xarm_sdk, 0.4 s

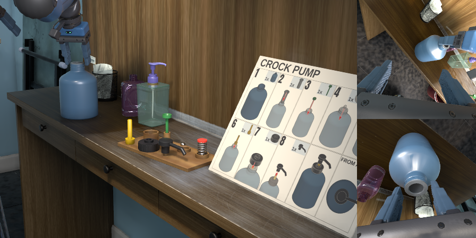R 638 -138 181, 33 -1 -94, 3 100 0, 56. L 515 46 264, 51 -40 -76, -13 -91 39, 94. Base. Camera -1034 -781 483, 95 18 -27, 19 -98 1
right.set_servo_cartesian([638.2, -137.6, 181.3, -179.9, 19.3, 178.2])
right.set_gripper_position(503)
left.set_servo_cartesian([515.3, 46.4, 263.6, 153.1, -31.0, 6.6])
left.set_gripper_position(850)
base.move(0.0, 0.0, 0.0)

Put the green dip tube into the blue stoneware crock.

right.set_servo_cartesian([637.6, -137.3, 185.2, -179.8, 19.3, 178.0])
left.set_servo_cartesian([514.6, 46.8, 264.0, 153.1, -31.0, 6.6])
base.move(0.0, 0.1, 0.0)
